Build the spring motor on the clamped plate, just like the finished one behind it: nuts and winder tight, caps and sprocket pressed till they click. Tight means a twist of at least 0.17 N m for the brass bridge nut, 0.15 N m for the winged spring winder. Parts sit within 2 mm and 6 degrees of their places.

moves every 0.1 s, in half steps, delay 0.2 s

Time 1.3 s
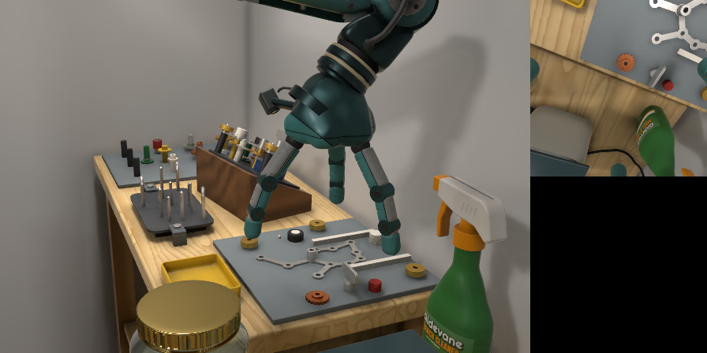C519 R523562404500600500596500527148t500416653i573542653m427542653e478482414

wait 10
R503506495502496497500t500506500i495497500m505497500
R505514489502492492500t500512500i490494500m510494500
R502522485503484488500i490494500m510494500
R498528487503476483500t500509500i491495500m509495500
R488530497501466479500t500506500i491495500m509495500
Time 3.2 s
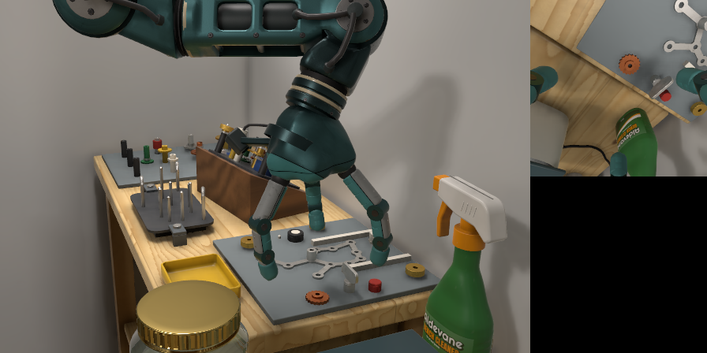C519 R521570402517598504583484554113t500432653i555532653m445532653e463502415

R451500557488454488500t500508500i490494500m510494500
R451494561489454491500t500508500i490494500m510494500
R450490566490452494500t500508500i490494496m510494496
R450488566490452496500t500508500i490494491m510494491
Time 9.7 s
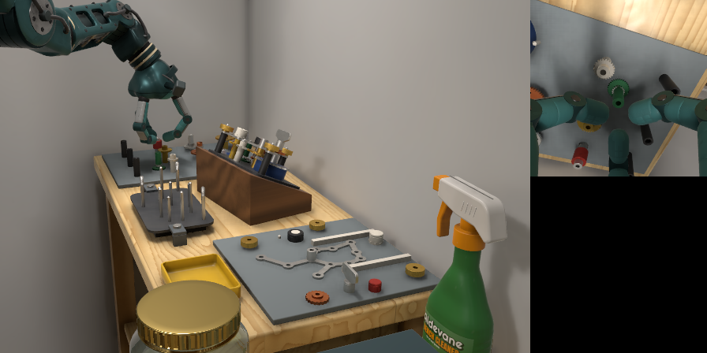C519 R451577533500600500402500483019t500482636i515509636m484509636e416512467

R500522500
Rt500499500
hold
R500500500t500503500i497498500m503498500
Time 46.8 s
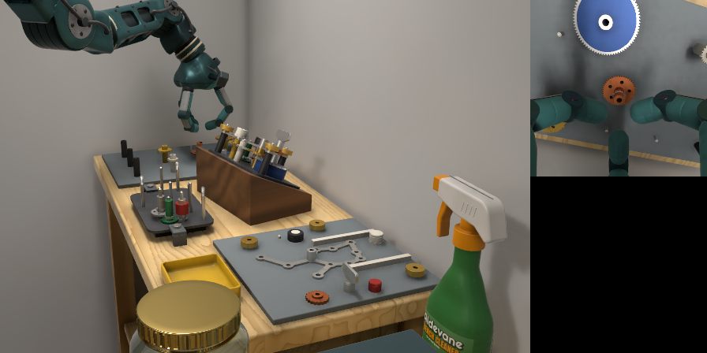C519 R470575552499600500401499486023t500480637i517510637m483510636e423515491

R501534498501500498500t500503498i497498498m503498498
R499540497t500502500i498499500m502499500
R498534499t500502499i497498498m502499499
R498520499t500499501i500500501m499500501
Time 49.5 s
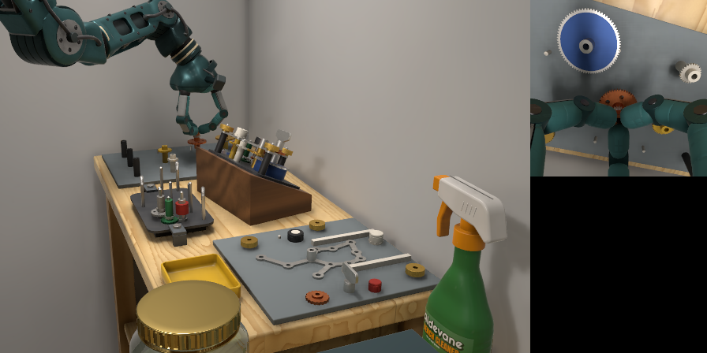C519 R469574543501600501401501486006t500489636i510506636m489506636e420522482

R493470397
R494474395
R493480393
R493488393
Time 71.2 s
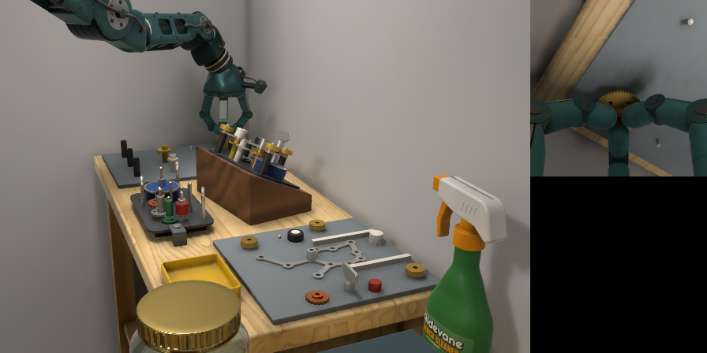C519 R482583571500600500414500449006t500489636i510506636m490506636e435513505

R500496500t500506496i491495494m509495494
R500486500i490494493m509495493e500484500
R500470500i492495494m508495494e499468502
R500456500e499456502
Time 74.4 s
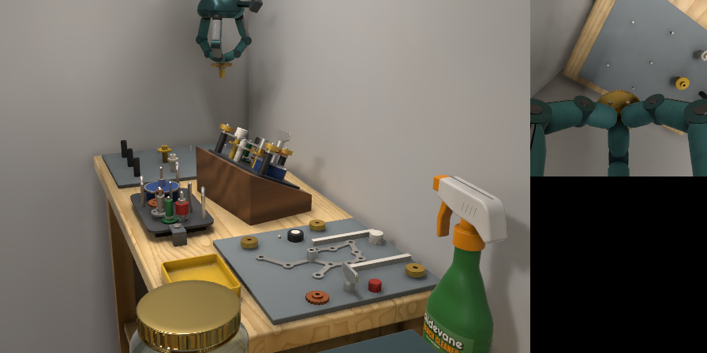C519 R481542563500600500407500463006t500489637i510506637m490506637e432479499

R484528396498556499500
R484530396498556499500
R484530396497556501500
R484530396499556502500
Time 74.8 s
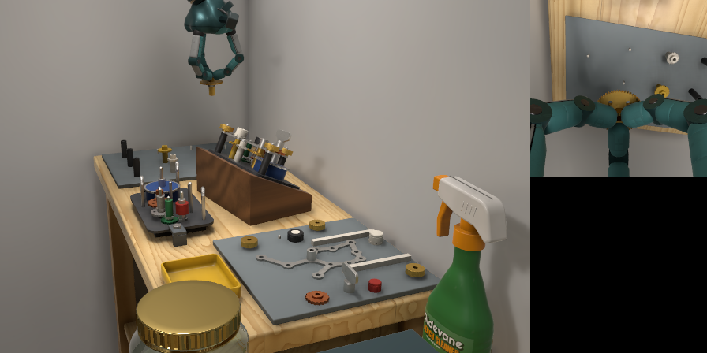C519 R477548541500600500400500502006t500489637i510506637m490506637e425493485

R485528399500556500500
R484528396498556499500
R483528398497556501500
R483530398499556502500
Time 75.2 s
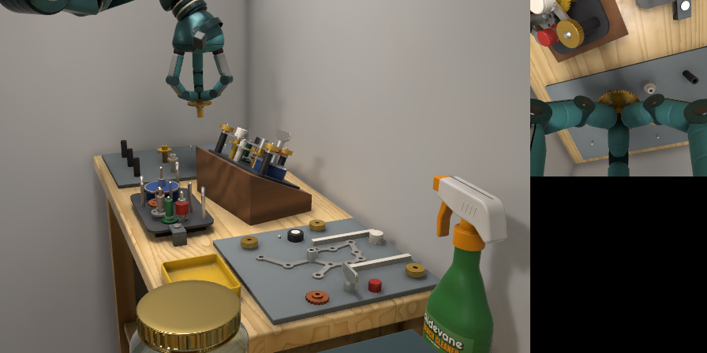C519 R474554520500600501409500541006t500489637i510506637m490506637e420501473

R485530399499556502500
R484530396497556501500
R485528399498556499500
R485528406498552499500
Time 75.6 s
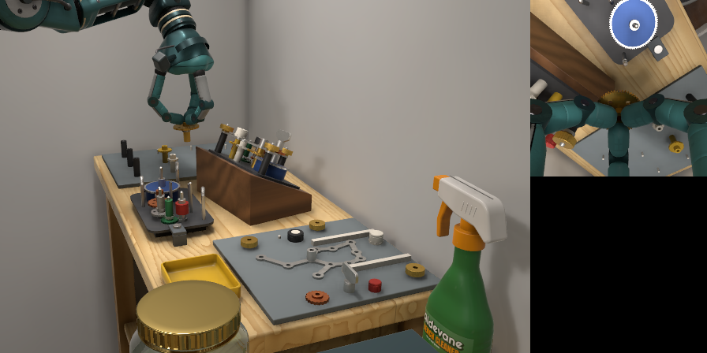C519 R470560499500600501432500574006t500489637i510506637m490506637e415506462

R489526430500538500500t500505497i491494492m508496494
R493522458499522502500t500504497i493495493m507496495
R496512483t500505497i492494492
Rt500504497i493495493
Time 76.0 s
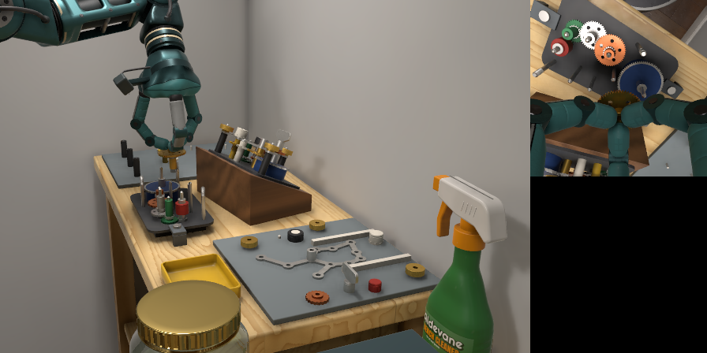C519 R467566480501600500462500593006t500489637i510506637m490506637e411508453

R502500501498500499500i493495494
Ri493495494
Ri493495494
hold
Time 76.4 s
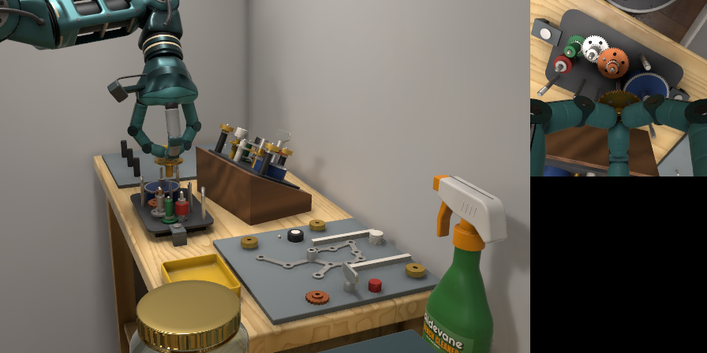C519 R467568478500600500466500594006t500489637i510506637m490506637e410509452

R500504500
R501508498502500501500
R501510498
R501510498
R500512500
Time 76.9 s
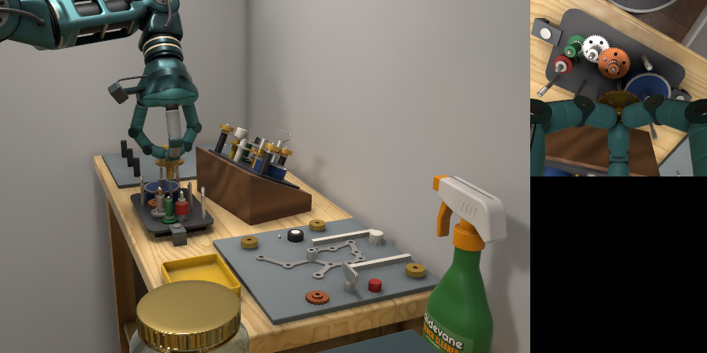C519 R467569478500600500466500594006t500489637i510506637m490506637e410508452

R500510500
R499510502
R499510502i493494494
R500512500
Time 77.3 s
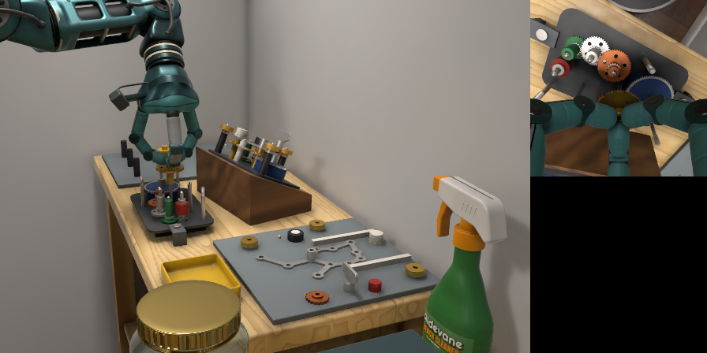C519 R467571478500600500466500594006t500489637i510506637m490506637e411508452

R500510500
R500510500
R500510500
R500512500
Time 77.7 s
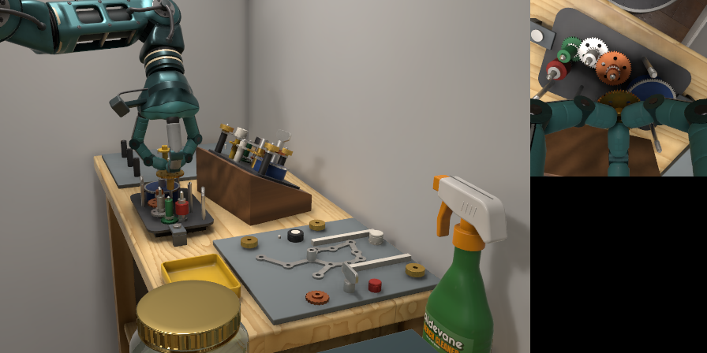C519 R467573478500600500466500594006t500489637i510506637m490506637e411508452

R500510500t500504498i493494494
R500510500i493494494
R500510500i493494494
R500512500i493494494
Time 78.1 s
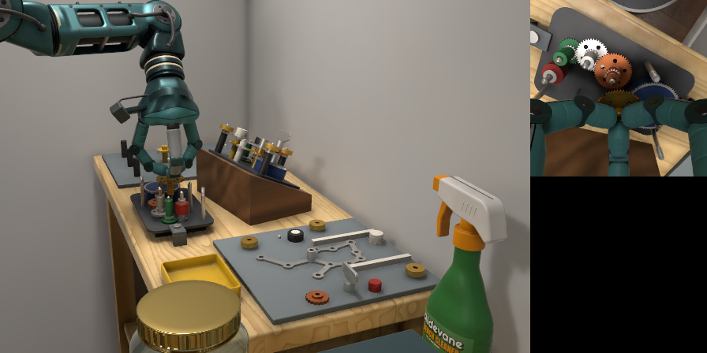C519 R467576478500600500466500594006t500489637i510506637m490506637e411508452

R500510500i493494494
R500510500i493494494
R500512500t500504497i493494494
R500512500i493494494
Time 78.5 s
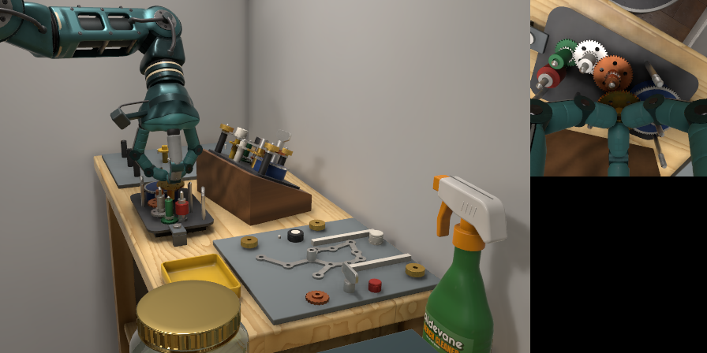C519 R467578478500600500466500594006t500489637i510506637m490506637e411508453

R500510500i493494494
R500506500i493494494
Ri493494494
Rt500505497i492494493
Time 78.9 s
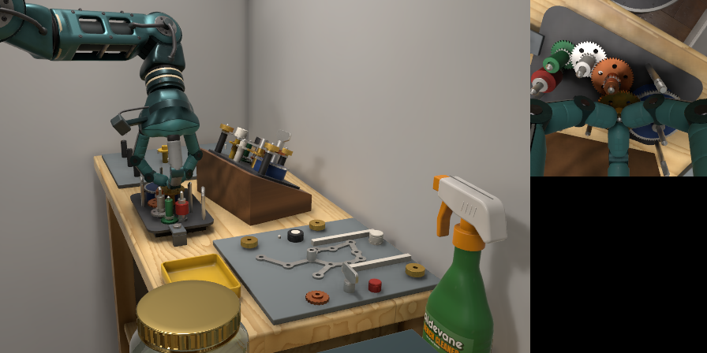C519 R467580478500600500466500594006t500489637i510506637m490506637e412508453

Rt500504497i493494494
Rt500503498i495496495m505497496
Rt500501500i498498499m502499499
Rt500499500i501500500m499500500
Rt500498500i501501500m499501500
Rt500497500i502501500m498501500
Rt500497500i503502500m497502500
Rt500496500m496502500
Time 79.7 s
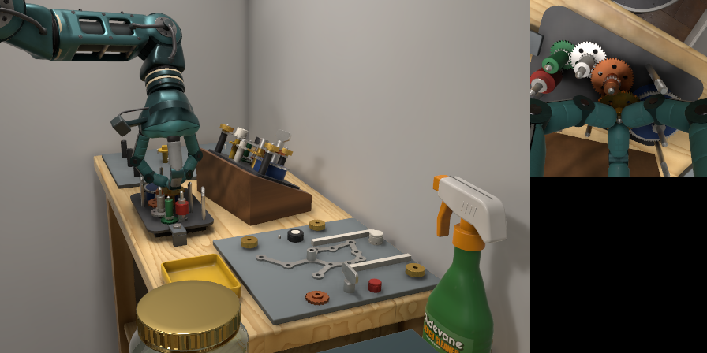C519 R467580478500600500466500594007t500488637i511506637m490506637e412508453

hold
hold
hold
R499496502
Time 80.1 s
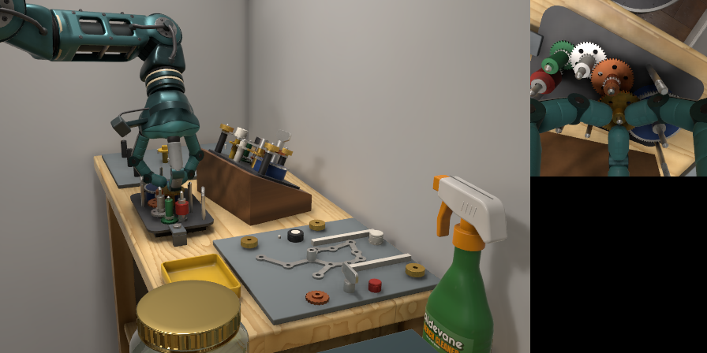C519 R467581478500600500466500594015t500484637i513508637m487508637e412508453

R500478504
R499456509500498500500t500498500i502501500m498501500
R495446527500496500500t500497500i504502500m497502500
R491452549500492500500
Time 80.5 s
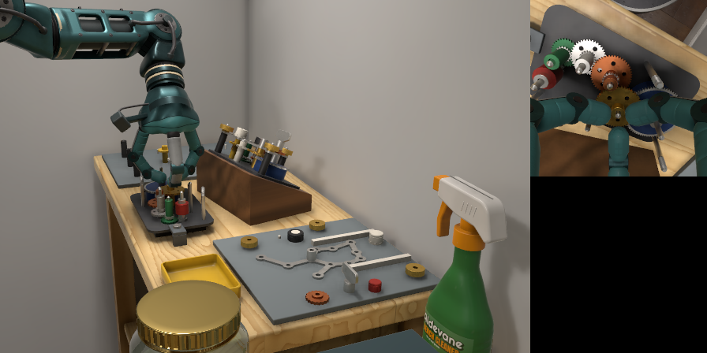C519 R467578478500600500466500594016t500483637i514508637m486508637e411508453

R490470562500480500500
R491486565500470500500
R489496575500464500500
R485496592502464501500
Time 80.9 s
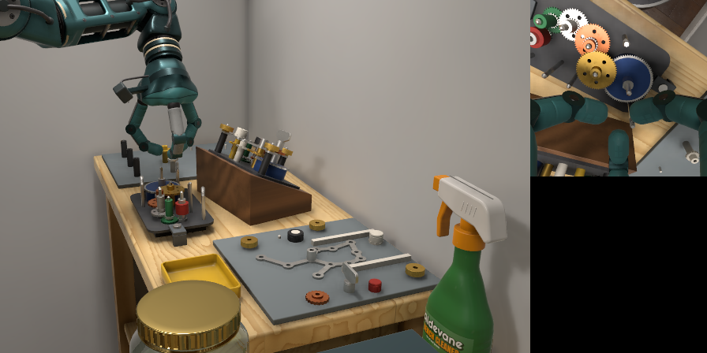C519 R465569488500600500457500590023t500481637i517510637m483510637e412508456

R484496603502464501500
R484496603502464501500
R485498601500462500500
R486498595500464500500
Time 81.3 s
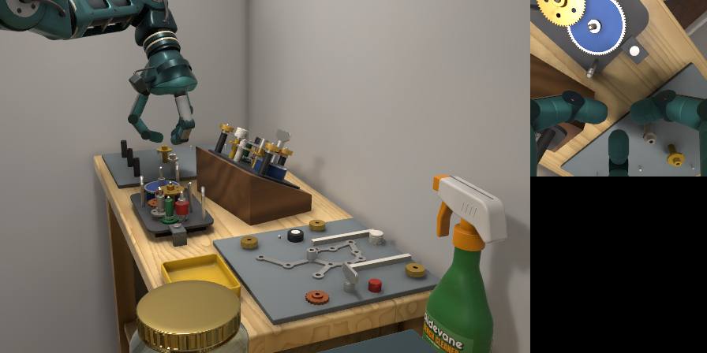C519 R462569507500600500435500576023t500480637i517510637m483510637e414506464

R487506579502470501500
R489516559502478501500
R494528536503488499500
R497536520
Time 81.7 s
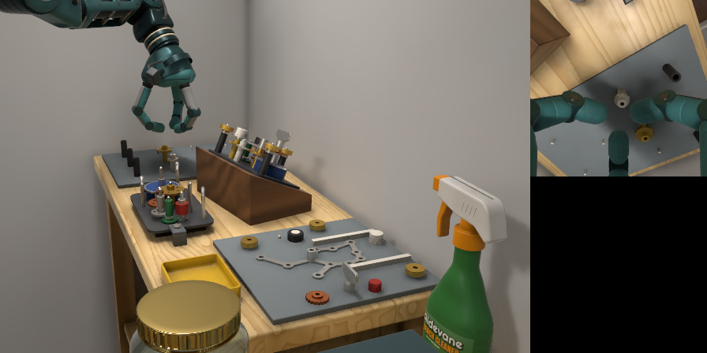C519 R460569525499600500419500559023t500480637i517510637m483510637e416501476

R499528506
R499510502500500500500
hold
hold
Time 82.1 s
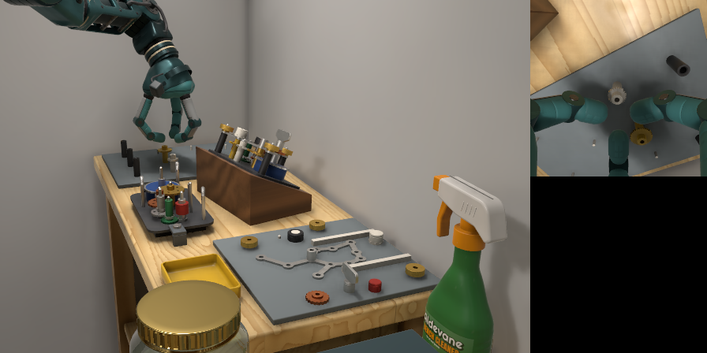C519 R459575529500600501417500556023t500480637i517510637m483510637e417498481

R501518498t500502500i498499500m502499500
R503534499t500503498i497498498m503498498
R503540499t500502500i498499500m502499500
R503536499
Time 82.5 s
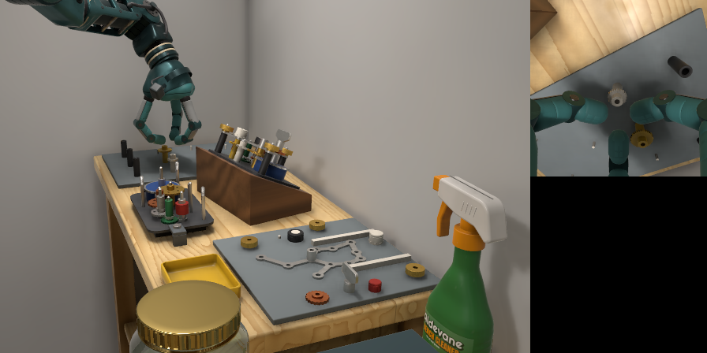C519 R459577529500600500417500556022t500481637i517510637m483510637e418498482

R500522500
hold
hold
Rt500502500i497499500m503498500
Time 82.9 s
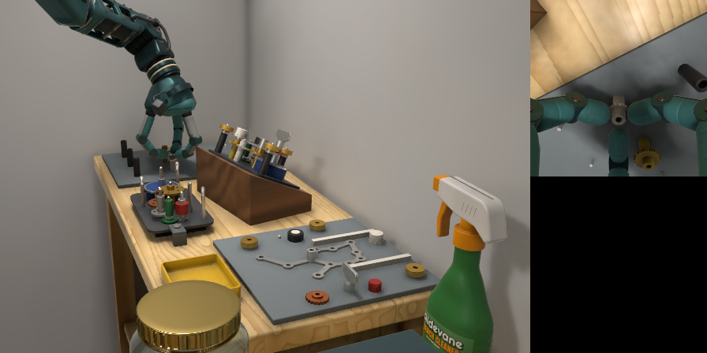C519 R459583529500600500417500556019t500483637i515509637m485509637e420495486

Rt500505500i496497500m505497500
hold
Rt500505500i495497500m505497500
Rt500505500i495497500m505497500
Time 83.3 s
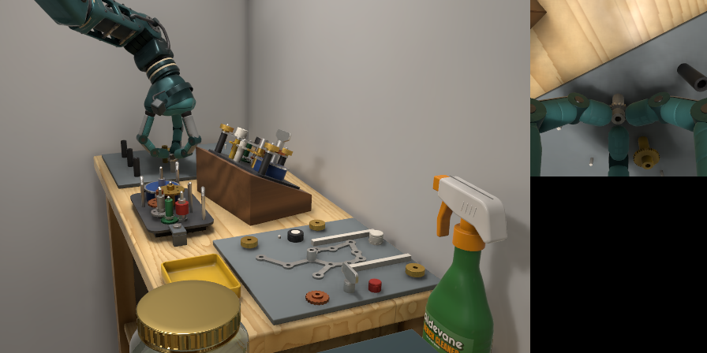C519 R459583529500600500417500556012t500486637i513507637m488507637e419495486

Rt500505500m505497500
Rt500501498i498499497m503498497
Rt500502496i495497495m505497494
hold
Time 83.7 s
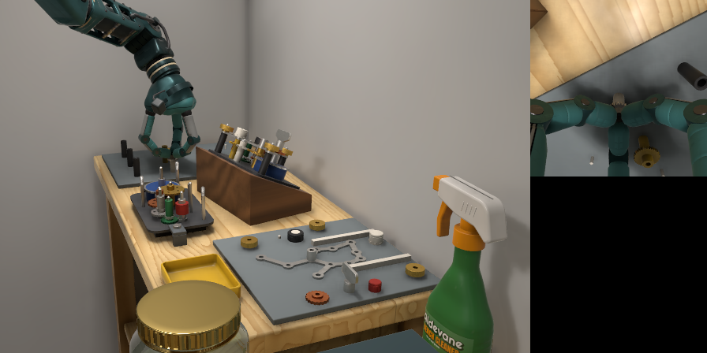C519 R459583529500600501417500556006t500489638i510506638m490506639e419495486

Rt500503497
Rm505497496
Rt500504497i494496496m506496495
Rt500505497m507496495
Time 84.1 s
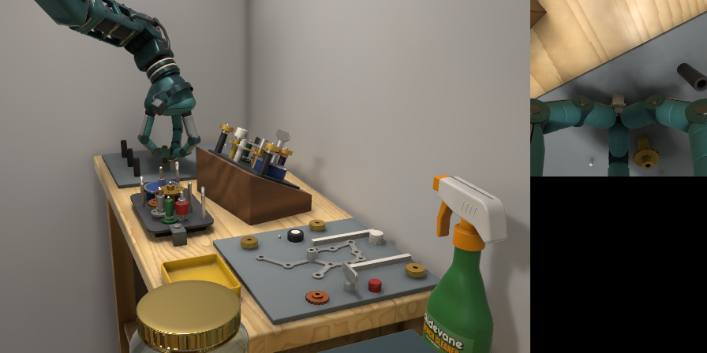C519 R459583529500600500417500556006t500488636i510506636m491505636e419495486

R501498498i493496495
R501476498t500506496i492495494m508495494
R503452495
R509434475
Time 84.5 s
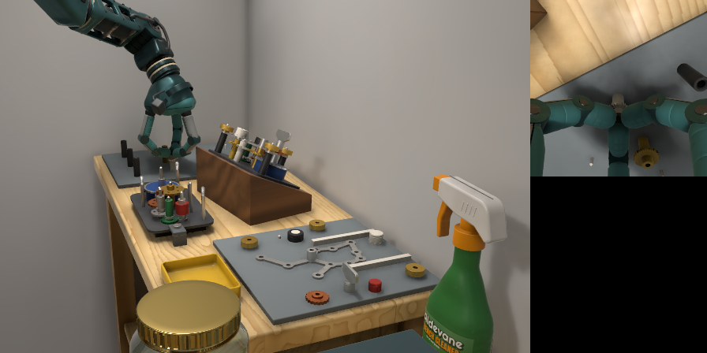C519 R459583529500600500417500556006t500488636i510506636m491505636e419495485

R514432450500498500500
R523450420500494500500
R528470402499490502500
R532484391497490501500
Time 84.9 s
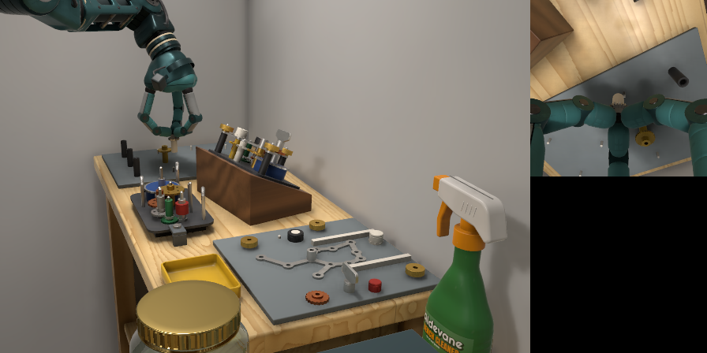C519 R462569522500600501417500555006t500488636i510506636m491505636e416501476

R534486392498492499500
R533486393500492500500
R530486394500492500500
R530490394498492499500
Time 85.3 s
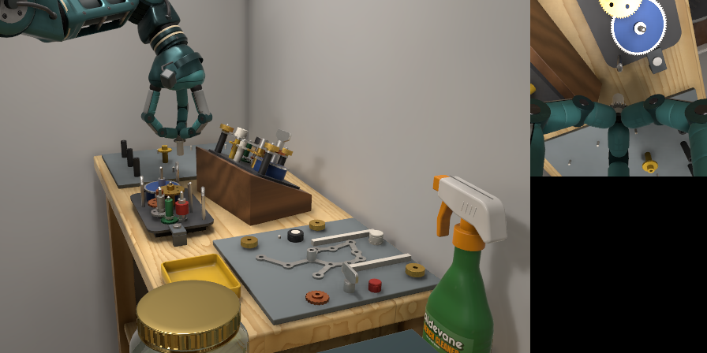C519 R468566500500600500413500550006t500488636i510506636m491505636e412507459

R529496400498492499500
R522512429498494499500
R511528462
R504526486
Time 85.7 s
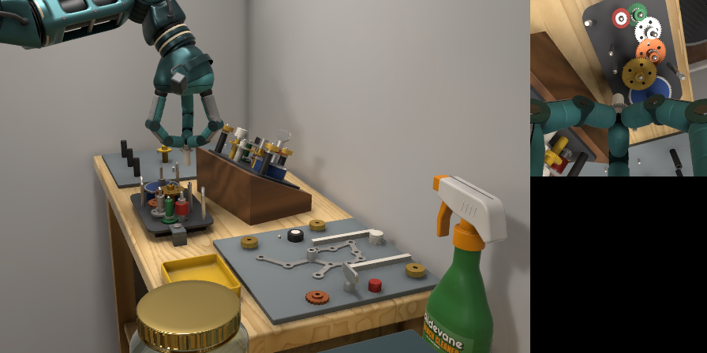C519 R474564479499600501410499544006t500488636i510506636m491505636e406509448

R502512497
hold
hold
hold
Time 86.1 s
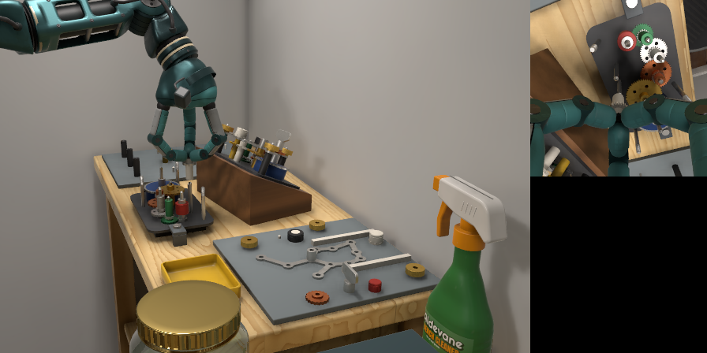C519 R475568476500600500410500544006t500488636i510506636m491505636e405510446

R499504502501500498500
R499508502
R497512501
R497510501
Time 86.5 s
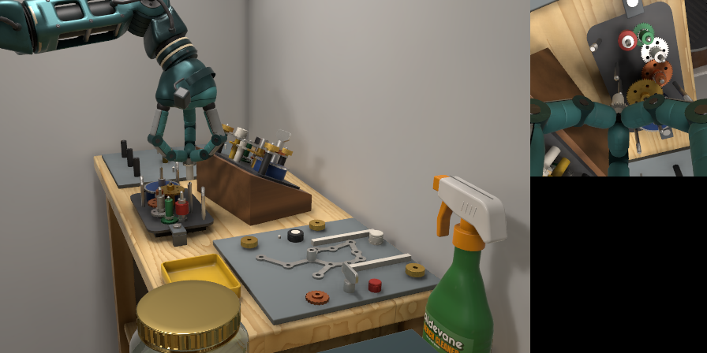C519 R475569476500600500410500544006t500488636i510506636m491505636e405510446

R499510502
R500512500
R502512501
R502510501
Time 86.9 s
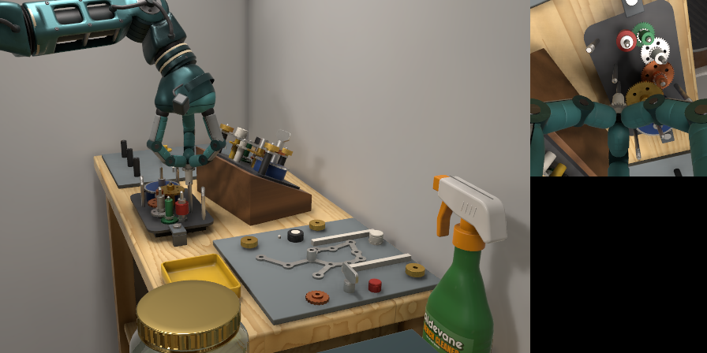C519 R474571477500600500410500544006t500488636i510506636m491505637e404510446

R502510501
R502510501
R502510501
R500512500
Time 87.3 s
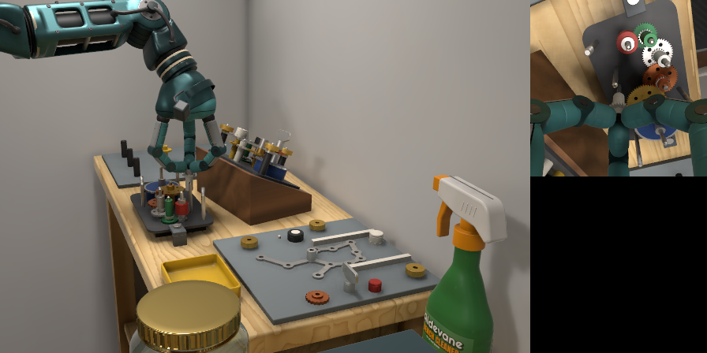C519 R475573476500600500410500544006t500488636i510506636m491505637e405510446

R500512500
R500512500i492494495m508494494
R502510501i493494495
R501512503i493494494
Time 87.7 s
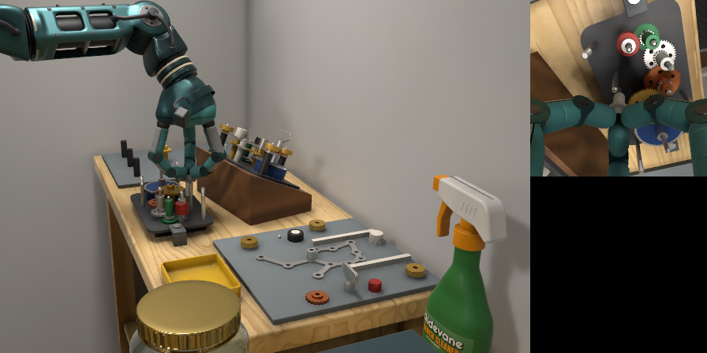C519 R475575476500600500410500544006t500488636i510506636m491505637e405510446

R501512503i493494494m508494493
R502512501i493494494m508494493
R502512501i493494494m508494493
R502512501i493494494m508494493
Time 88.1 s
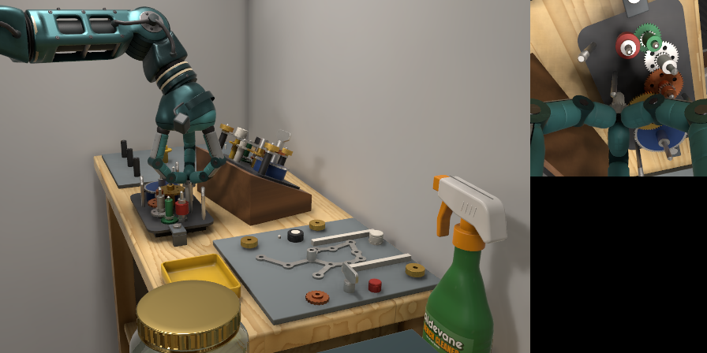C519 R474578476500600500410500544006t500488636i510506636m491505637e405509447

R501510503i493494494m508494493
R501510503i493494494m508494493
Ri493494494m508494493
Ri493494494m508494493
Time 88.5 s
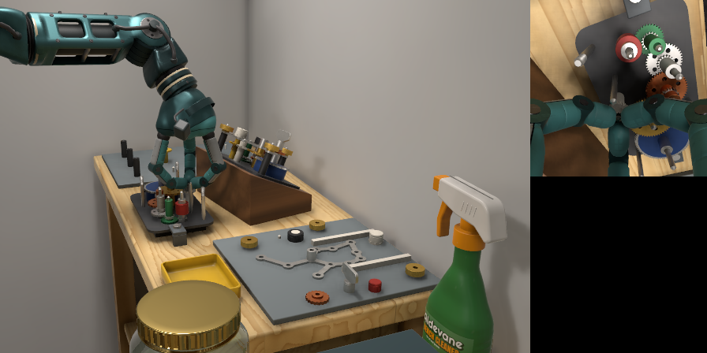C519 R474580476500600500410500544006t500488636i510506636m491505637e405509447

R502502501i493494494m508494494
Ri493494494m508494494
Ri493494494m508494494
Ri493494494m508494494
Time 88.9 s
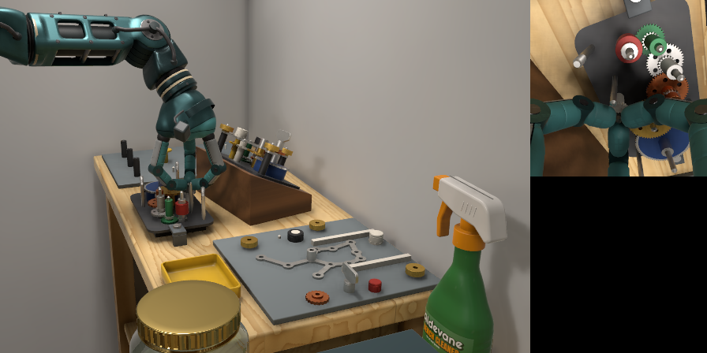C519 R474580476501600500410500544006t500488636i510506636m491505637e405509447

Ri493494494m508494494
Ri493494494m508494494
Ri494494495m507495495
Rt500502499i497498498m503498498
Rt500499500i501500500m499500500
hold
Rt500498500i502501500m498501500
R500500500t500497500i502501500m497502500
Rt500497500i503502500m497502500
Rm497502500
R498498499
